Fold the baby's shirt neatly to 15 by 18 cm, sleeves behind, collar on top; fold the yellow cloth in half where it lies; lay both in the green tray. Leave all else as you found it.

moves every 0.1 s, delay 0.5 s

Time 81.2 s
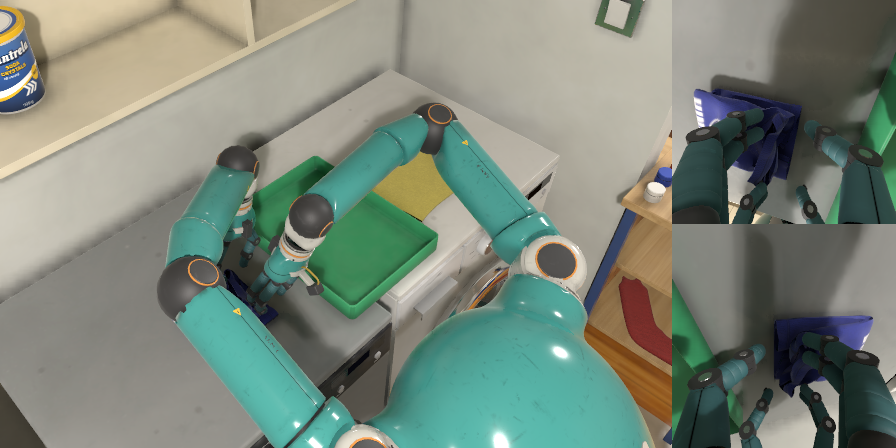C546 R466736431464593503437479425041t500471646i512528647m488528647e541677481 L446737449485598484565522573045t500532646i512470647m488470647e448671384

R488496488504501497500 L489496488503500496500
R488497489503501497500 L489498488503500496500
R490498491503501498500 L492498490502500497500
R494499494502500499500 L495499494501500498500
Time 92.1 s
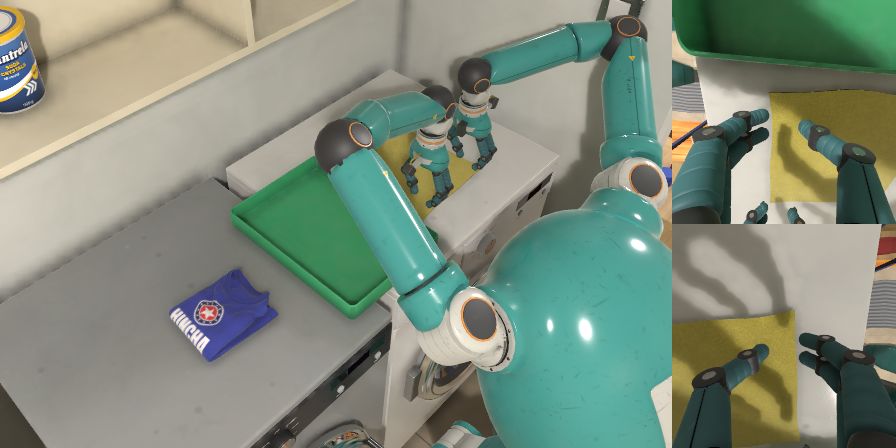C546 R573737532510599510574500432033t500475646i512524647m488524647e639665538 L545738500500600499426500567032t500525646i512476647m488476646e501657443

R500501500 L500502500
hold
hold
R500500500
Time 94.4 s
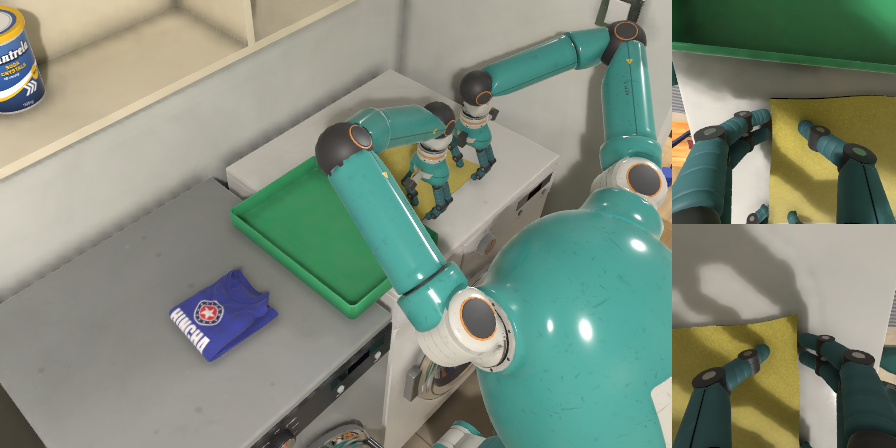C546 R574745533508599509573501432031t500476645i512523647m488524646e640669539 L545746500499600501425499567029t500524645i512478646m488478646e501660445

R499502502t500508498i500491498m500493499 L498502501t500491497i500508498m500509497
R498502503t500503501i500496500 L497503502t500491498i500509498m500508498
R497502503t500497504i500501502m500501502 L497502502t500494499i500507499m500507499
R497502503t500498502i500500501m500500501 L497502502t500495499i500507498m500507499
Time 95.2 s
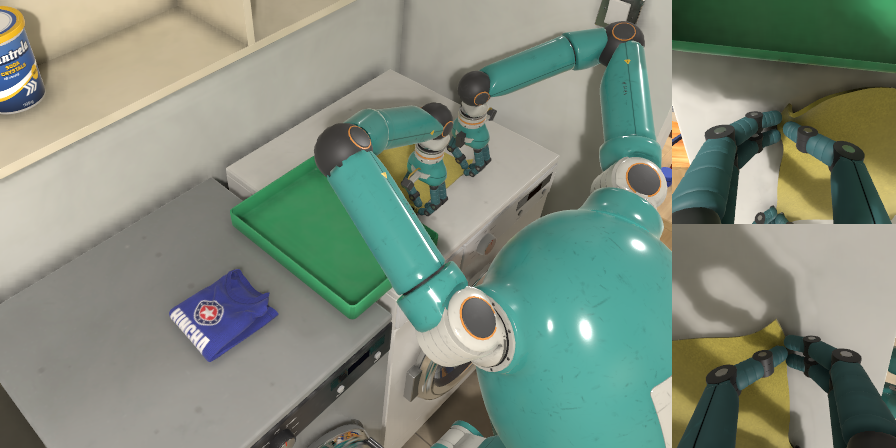C546 R573746534507599510574501432000t500495639i512508643m488509643e640669540 L544747501499600502425498567001t500508640i512490644m488489643e500661445

R498503503 L496503502t500493498m500507498
R499503503t500506498m500494499
Ri500494498m500495499 L498503501
Rt500504499m500495499 Lt500492497i500510497m500508497
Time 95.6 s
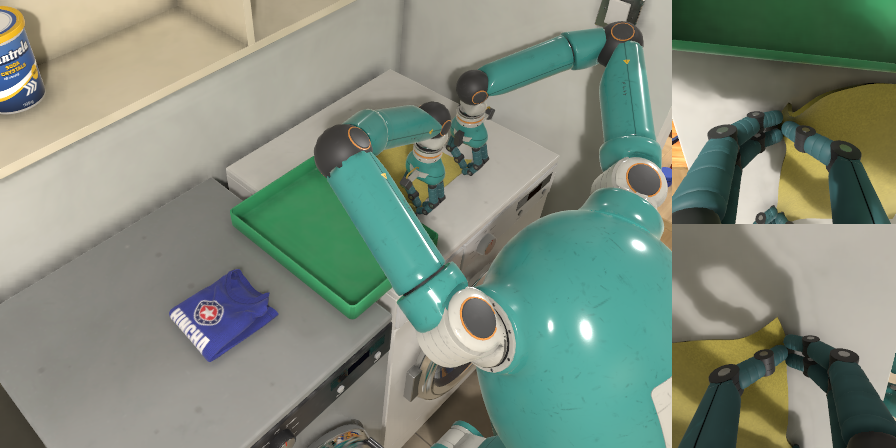C546 R572745535507599510574501432000t500496641i512508644m488508643e639669540 L543747502499600502426498567000t500506641i512491644m488492644e500662445

Ri500494498
Rt500505499m500495499
Rt500505498i500493498 Lt500492496i500511496
Rm500495499
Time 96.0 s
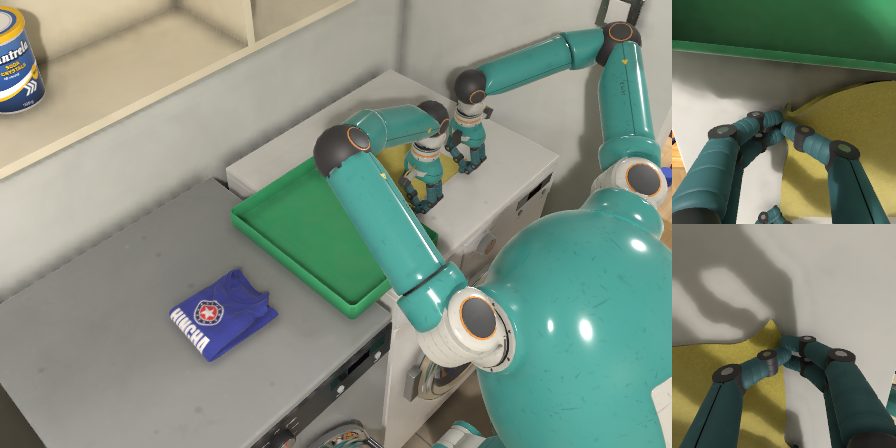C546 R571746536507599510574501432000t500499639i512504643m488505642e638670540 L543747503499600502426498567000t500506641i512491644m488493644e500662446

Rt500506497i500492497m500494498 Lm500507497
Lt500491496
hold
R499498501 L499502501i500512496
R499493501499501499500 L499501500
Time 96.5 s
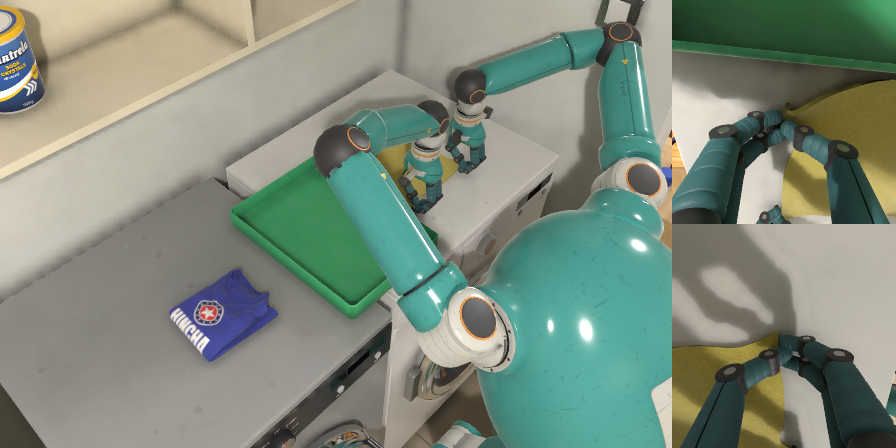C546 R571746536507599510574501432000t500500640i512504644m488503643e638670540 L542747503499600502426498567000t500505642i512491645m488495644e500662446

R499490500t500502499i500496498m500497499 L499499500
R499491499499500500500t500493503i500503501m500504502 L499497500m500503499
R499493500t500487505i500508502m500509503 L500496500499500500500t500491496i500512495
R499495500499500500500t500487505i500508502m500509503 L500495499
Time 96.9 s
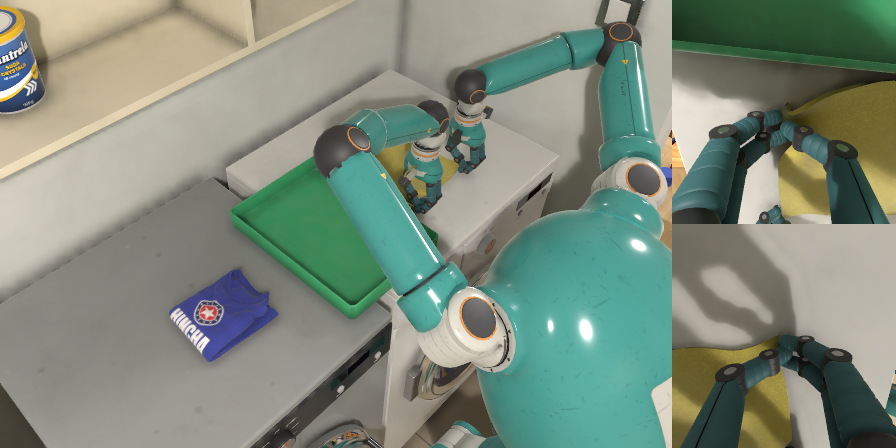C546 R571746536507599510574501432000t500500640i512503644m488503643e639670540 L542747503499600502425498567000t500505642i512490645m488498643e500662446

R499497500t500487504i500510502m500510502 L500495499500500499500t500490495i500513495
R498498500499500500500t500494501i500505501m500505501 L500495499500500499500m500504498
R498498500499500501500t500493500i500507500m500507500 L500495499
R498498500t500497500i500503500m500503500 L499495499
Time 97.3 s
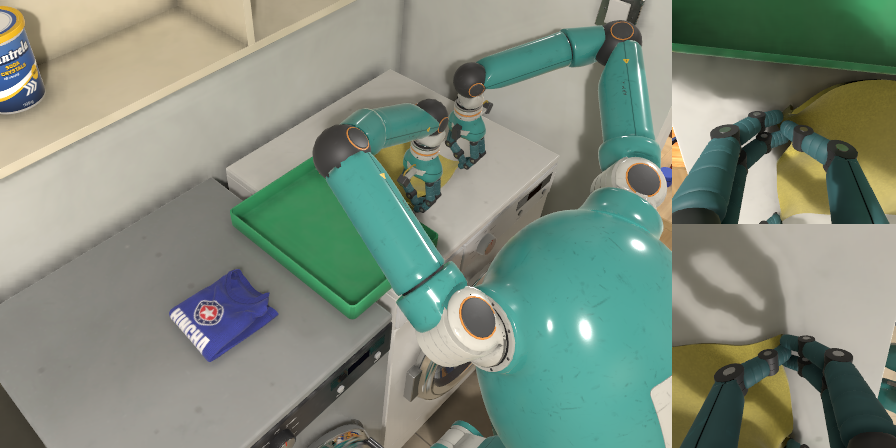C546 R570742536507599508573500432000t500498641i512505645m488504644e639669539 L542746503499600501425498567000t500505642i512491646m488499643e500662445

R497498500499500500500t500493500i500507500m500507500 L499496499t500490495
R496498500499500500500t500497500i500504500m500504500 L500496499
R497498501t500493500i500507500m500507500 L500496498
R497498501499500501500t500497500i500503500m500503500 L500497498
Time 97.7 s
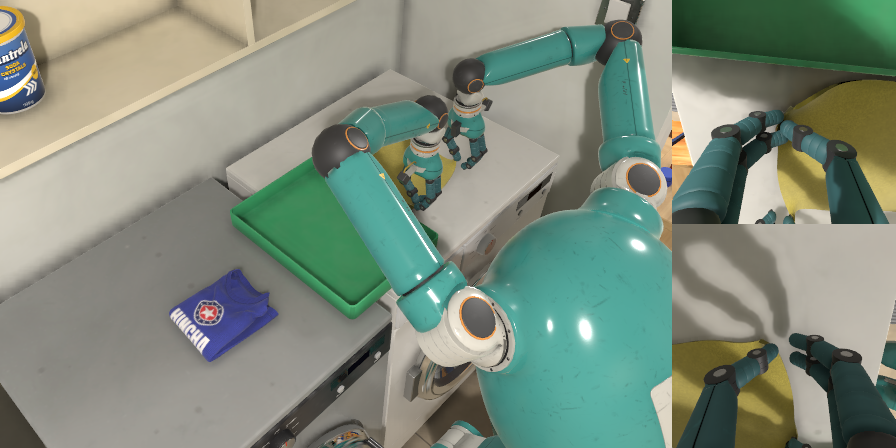C546 R570740536507600507573499432012t500485646i512514647m488514647e639668539 L542744502500600500425499567000t500505642i512492646m488499643e500661445

R495499501t500493500i500507500m500507500 L499497498
R495499501t500497500i500503500m500503500 L499497498t500490495m500505498
R495499501499500500500t500493500i500507500m500507500 L500497498
R495499501t500497500i500503500m500503500 L500497498
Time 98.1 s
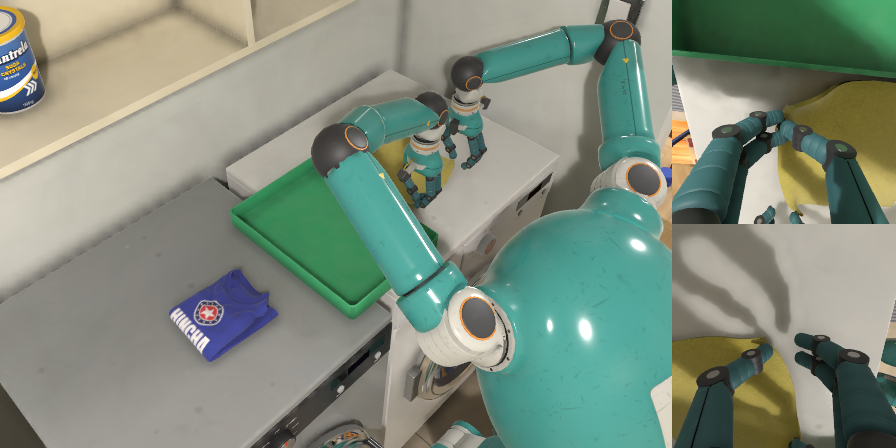C546 R568739536507600506573499432024t500479646i512520647m488520647e638668539 L542741502500600500425500567000t500504642i512492646m488499643e499660444

R494500501t500493500i500507500m500508500 L500498498i500512495
R494499501t500497500i500503500m500503500 L500498498
R494499502499500501500t500493500i500508500m500508500
R494500502 L500499499t500490495
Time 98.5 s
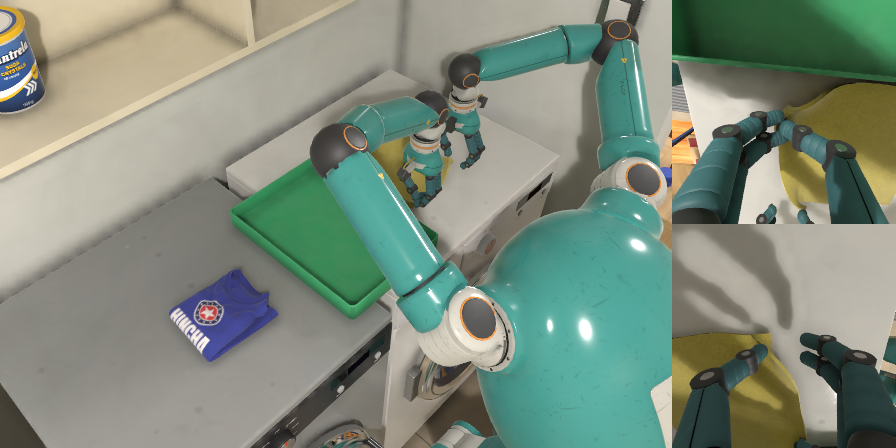C546 R567739536506600505573499432035t500473646i512525647m488525647e637668539 L542740501500600500425499567000t500504642i512492646m488499643e499659443

R496501501 Li500508496m500506498
Li500508496
R500500500
Lm500507497
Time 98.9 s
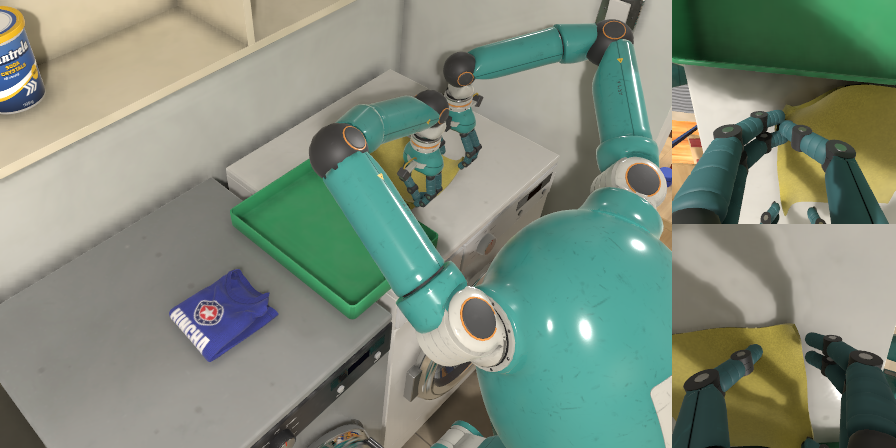C546 R564738537506600504573498432048t500467646i512531647m488532647e634668540 L542739500500600500425499567000t500503642i512495645m488499643e499659442

hold
Lt500491496
R498500499 L498500502t500496498i500503498m500502499
R497500499500499500500 L497500504t500507502i500493501m500492502
R497500499 L496500505500499500500t500513503i500489502m500487503
R498500499499499500500 L496500504i500490502
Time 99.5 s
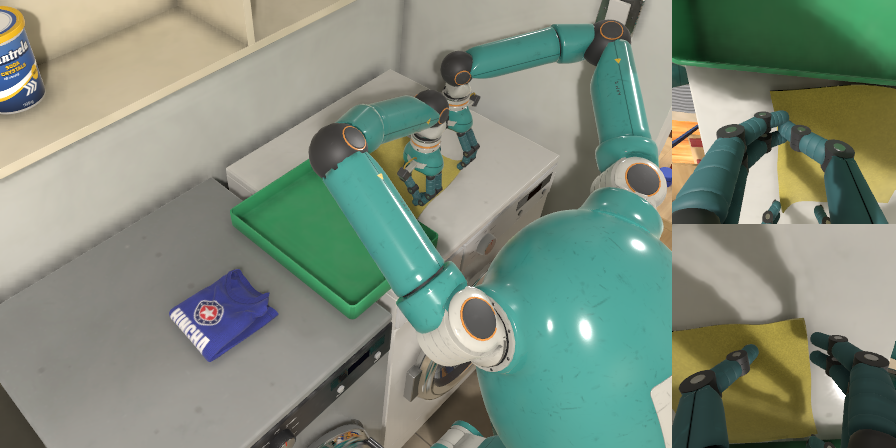C546 R563739537505600503573498432058t500463646i512537647m488537647e633668540 L542739500500600500425499567000t500503642i512497644m488498644e499658442

R498501499499499500500 L497500504499499499500t500511502i500491502m500490502
R497501499 L497500504i500493501m500493501
R497500499500499500500 L497500503t500506500i500494500m500494500
R498500499 L497500503500499500500t500504500i500495500m500495500
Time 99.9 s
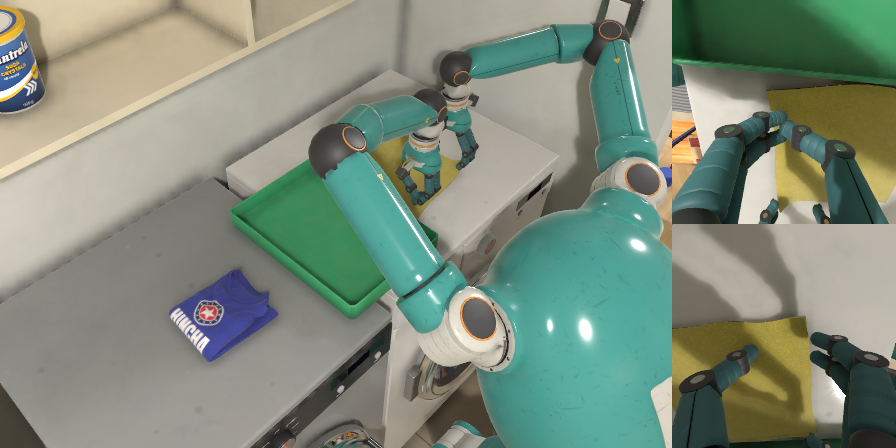C546 R562738537505600503574498433058t500463646i512537647m488537647e633668540 L541739501500600500425500566000t500505643i512494645m488495644e499659442

R498500499500499500500 L497500503t500505500i500495500m500495500
R498501500499499500500 L498501503t500505500i500495500m500495500
R498501500499499501500 L498501503t500505500i500495500m500495500
L498500503499499500500t500504500i500495500m500495500
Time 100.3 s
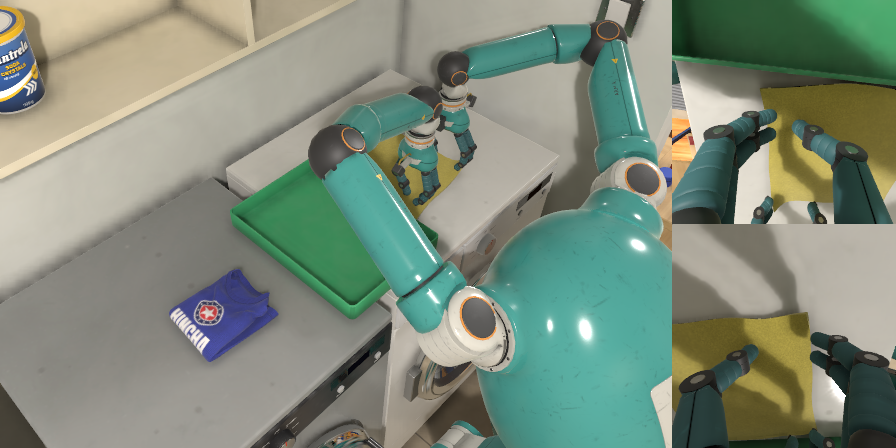C546 R561739536505600502575498433058t500463646i512537647m488537647e631669540 L539739503501600499424501565018t500518646i512483647m488483647e498660443

R499500499500499500500 L498500503t500505500i500495500m500495500
L498500502t500505500i500495500m500495500
R498500500500499500500 L498501502500499499500t500505500i500495500m500495500
L498500502t500504500i500495500m500496500
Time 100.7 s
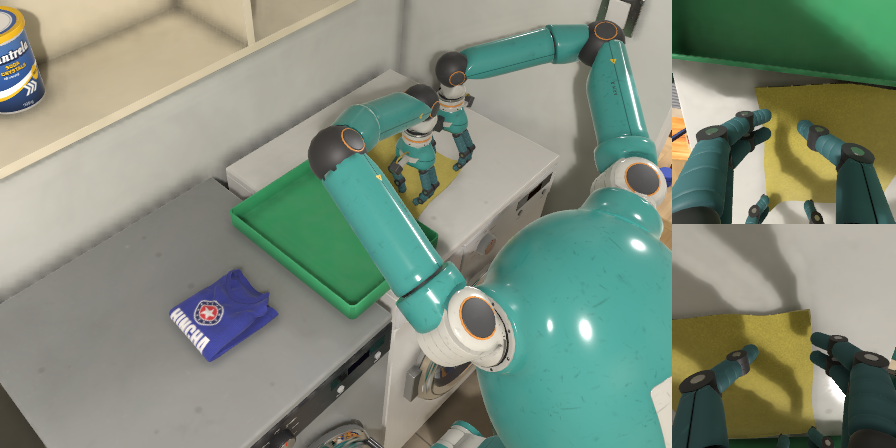C546 R560739536505600501576497435058t500463646i512537647m488537647e630669540 L538739504501600499424501565029t500524645i512477647m488477647e498660443

R499501500499499500500 L499500502t500505500i500495500m500495500
L499500502t500505500i500495500m500495500
R499501500500499500500 L499501501500499500500t500505500i500495500m500495500
R499501500500499500500 L499501501
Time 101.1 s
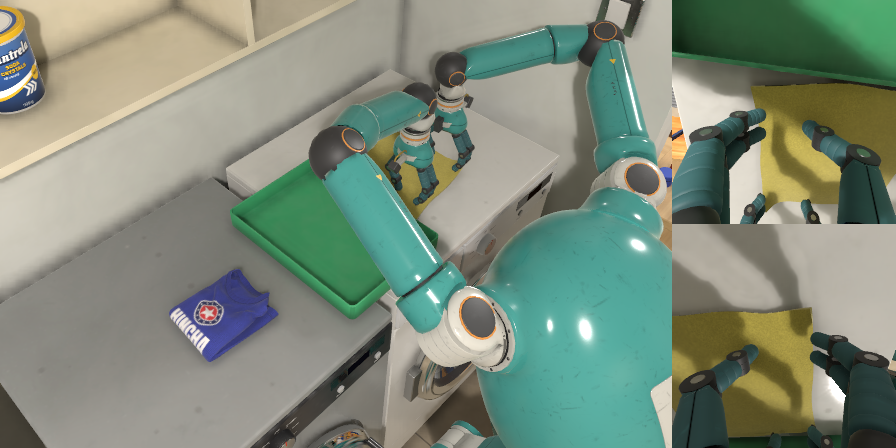C546 R559739536505600501576497436058t500463646i512537647m488537647e630669540 L537739505501600499423502564041t500530646i512472647m488471647e498661444

R500502500 L499502501
R500503500 L499504501
R500505500 L499506501
R499506500 L499507500
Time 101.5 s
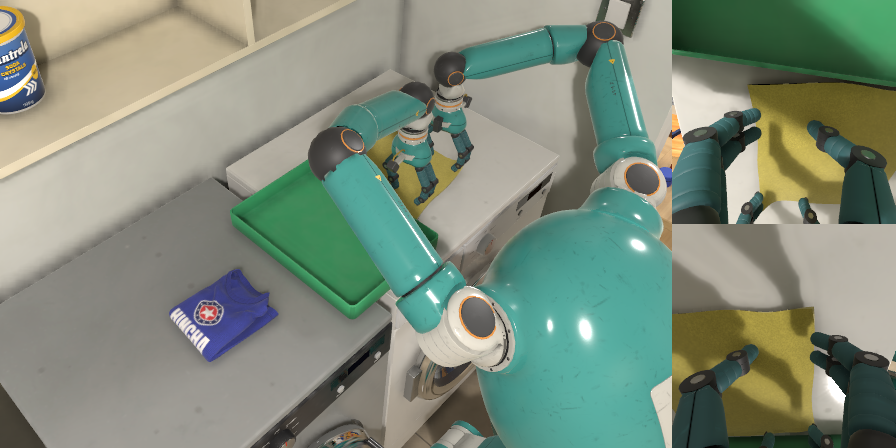C546 R559739536505600501577497436058t500463646i512537647m488537647e630669540 L537739506502600499423502563051t500535645i512467647m488467647e498662444

R499506500 L500508500
R500505501 L500507500
L500504500
hold
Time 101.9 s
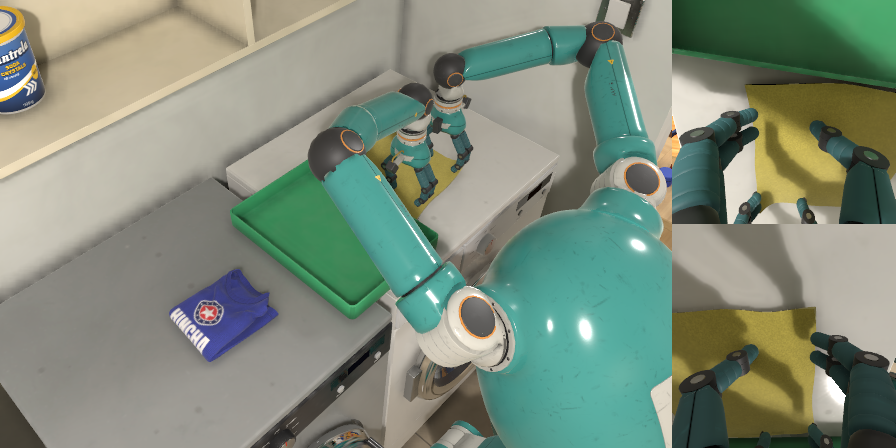C546 R559740536505600501578497437058t500463646i512537647m488537647e630670540 L536740506502600499422502563057t500538645i512464647m488464647e498662444

hold
hold
R500501500 L500501500
R500503500 L500502500
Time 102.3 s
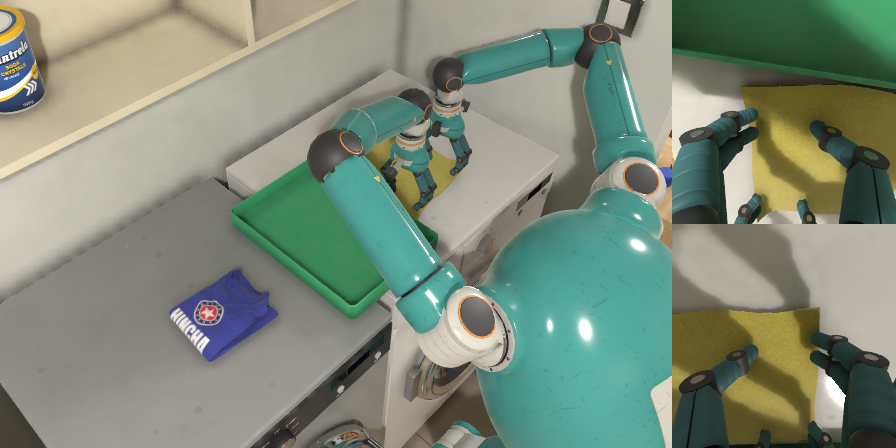C546 R558743536505600501578497437058t500462646i512537647m488537647e629671541 L536744506502600499422502563057t500538645i512464647m488464647e498664445

R500504500 L500504500
R500504500 L500504500
R500504500 L500504500
R500505500 L500504500
Rt500499500 L500504500
R501504500 L500504500
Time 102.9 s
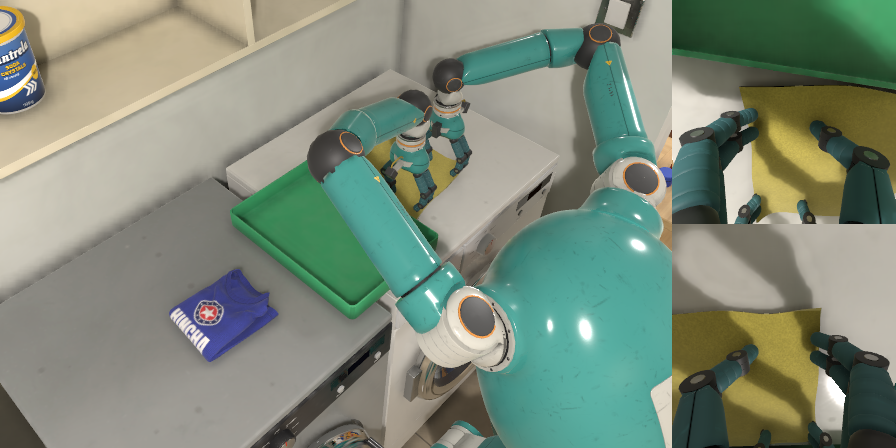C546 R559743536505600501578497437058t500462646i512537647m488537647e629671541 L536744506502600499422502563057t500538645i512464647m488464647e498664445

L500504500499500500500m500499500
Lt500501500
R500504500
Rt500499500m500500499 Li500499499m500498499
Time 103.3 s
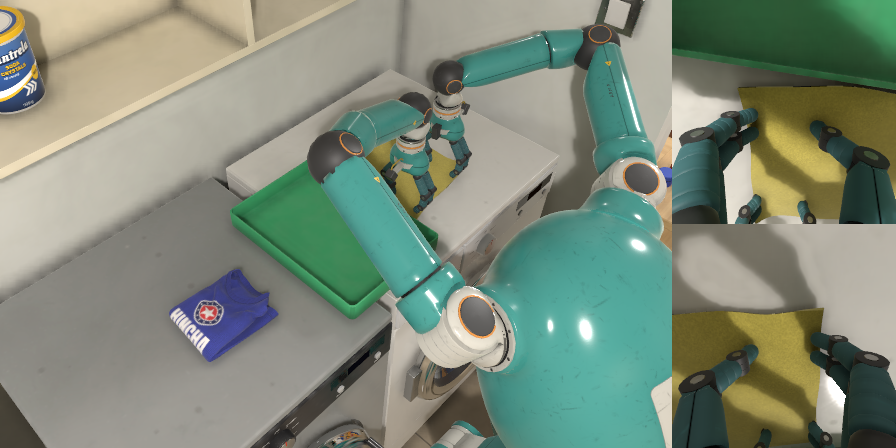C546 R558744536504600501578498437058t500463645i512537647m488537647e629671541 L536745506502600499422502563057t500538645i512464647m488464647e498665445

hold
Li500498500m500498500
Rt500501500i500498499m500498500 Lt500499500i500501500m500500501
Rt500504500i500496499m500497500 L499504501t500496500i500503500m500503500
Rt500511499i500492499m500492500 Lt500489499i500508500m500508500
R500504500t500517497i500488498m500488498 Lt500483497i500513498m500513498
Ri500489499m500489499 Li500512498m500512498
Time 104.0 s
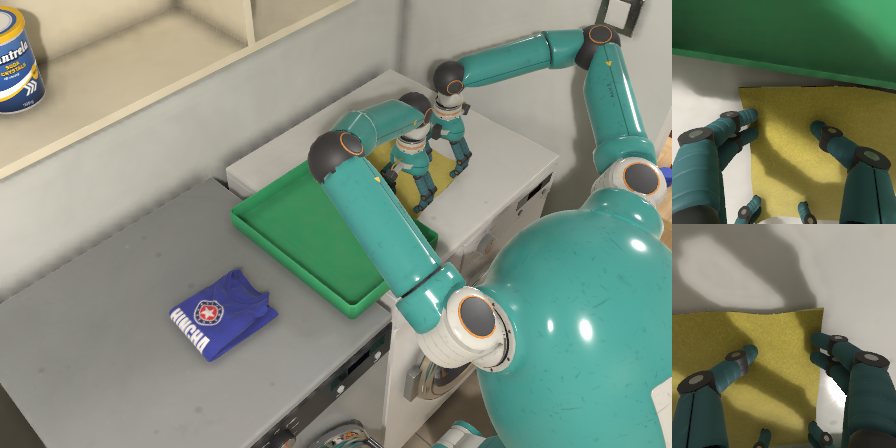C546 R559744536504600501578498437058t500462645i512537647m488537646e629672541 L536746506502600498422502563057t500538645i512464646m488463646e498665446

R500504501i500492499m500492499 Lt500490498i500509499m500509499
Rt500503500i500496500m500496500 Lt500497500
R500503501t500500502i500498501m500498501 L499503500t500500501i500502501m500503501
R500504501t500498502i500500501m500500501 L499504500t500502502i500500501m500501501
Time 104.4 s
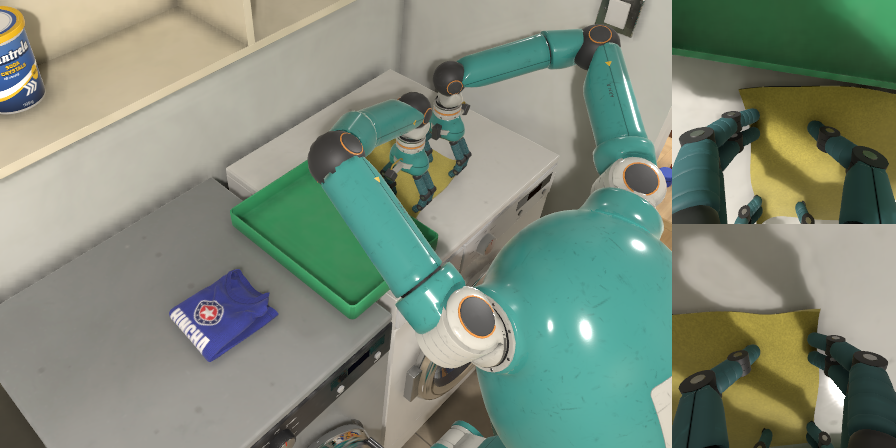C546 R558744536504600501578498437048t500467645i512532646m488533646e629672541 L536746506502600499422502563048t500532645i512467646m488467646e498665446

Rt500498502 Li500499501
Rm500500501 Lt500502501i500499501
Rt500497502i500501501m500501501 Lt500503501i500498501m500499501
Rt500493502i500504501m500504501 Lt500506501i500495501m500497501
Rt500490502i500507501m500506501 Lt500509501i500492501m500494501
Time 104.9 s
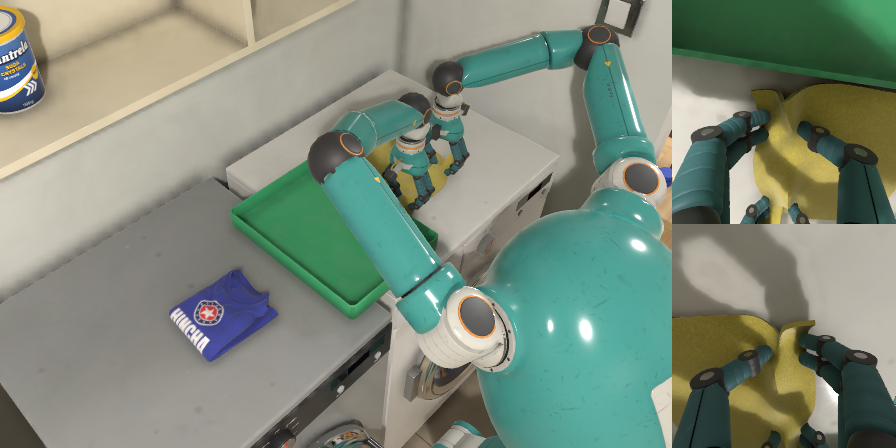C546 R558745536504600501578497437028t500478643i512523646m488524645e629672541 L536746506502600498422503563028t500522643i512477645m488476645e498665446

R500504501t500489502m500507501 L498504501i500492501m500494501
Rt500489502i500507501m500507501 Lt500508502i500492501m500493501
Rt500490502m500506501 Lt500507502m500494501
Rt500490502i500504501m500505501 Lt500507502i500494501
R500504501t500494502i500501500m500502501 L500505500t500503501i500498501m500498501
Rt500502500i500497499m500498500 Lt500498500i500502500m500502500
Rt500508499i500493499m500493499 L499505500t500491498i500507499m500507499
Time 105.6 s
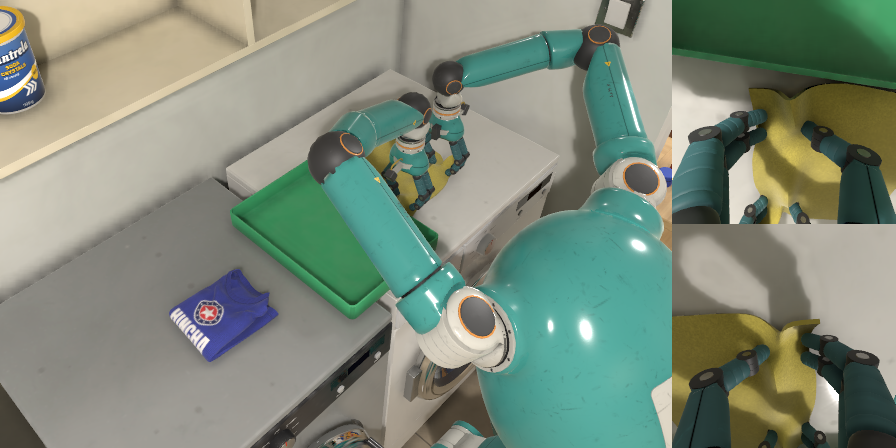C546 R558745536504600501578497437034t500476644i512527646m488526646e629672541 L536746506502600498422502563036t500527644i512474646m488473646e498665446

Rt500513497i500490498m500490498 L499504500t500485496i500512498m500512498
R500504501t500513497i500490498m500490498 Lt500484496i500512498m500512498
Rt500512497i500490498m500490498 Lt500486496i500512497m500512497
R500503501t500505500i500495500m500494500 L499504500t500493499i500506499m500508499
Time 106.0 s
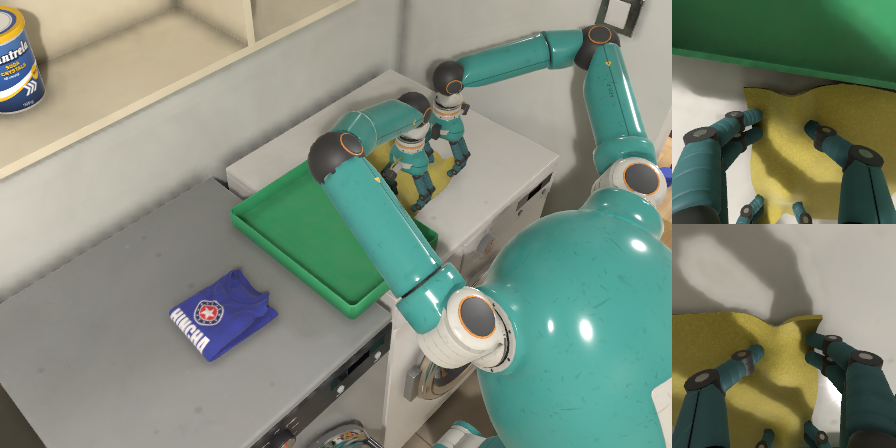C546 R558744536504600501578498437046t500469645i512532647m488531647e629672541 L536746506502600499422502563045t500531645i512469646m488469646e498665446

R500503501t500500501m500498500 Lt500499501i500502501m500504500
R500503501t500498502i500500501m500500501 Lt500503503i500498502m500500502
R500504501t500498502 L499504500t500504503i500498502
Rt500498501
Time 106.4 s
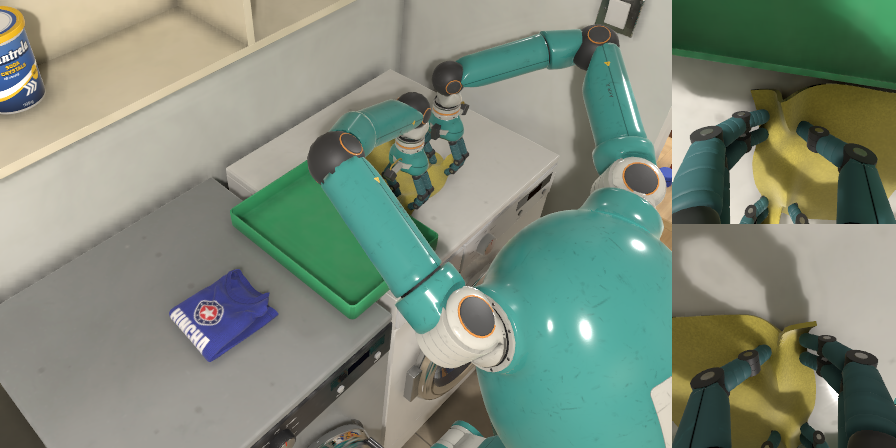C546 R558745536504600501578498437030t500477644i512524646m488525645e629672541 L536746506502600498422502563028t500521643i512476645m488475645e498665446

Rt500497501i500501501m500501501 Lt500504502i500497502m500498502
Rt500494502i500503501m500503502 Lt500507502i500494502m500495502
Rt500491502i500505501m500505502 L498504501t500510502i500491502m500493502
Rt500491502i500506501m500506501 Lt500510502m500492502
Rt500491502i500506501m500506501 Lt500509502i500491502m500493502
R500504501t500492501i500505501m500507501 Lt500508501m500493501
Rt500492502i500504501 Lt500507501i500493501
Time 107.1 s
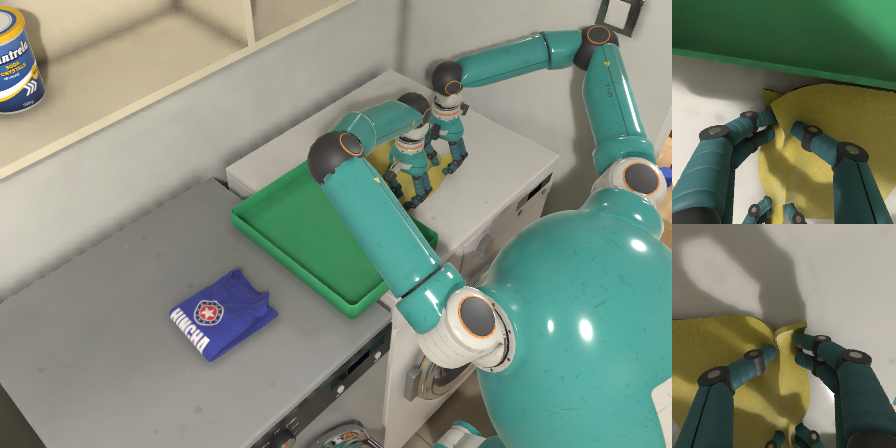C546 R558745536504600501578497437019t500483643i512519645m488519645e628672541 L536746506502600498422503563014t500515643i512484644m488483645e498666446

Rt500496502i500501501m500503502 Lt500503501i500496501m500497501
Rt500503500i500498500m500498500 L500504500t500497500i500501500m500502500
Rt500511497i500492498m500492498 Lt500489497i500508498m500509498
R500504501t500518494i500486496m500486496 Lt500482494i500514496m500514496
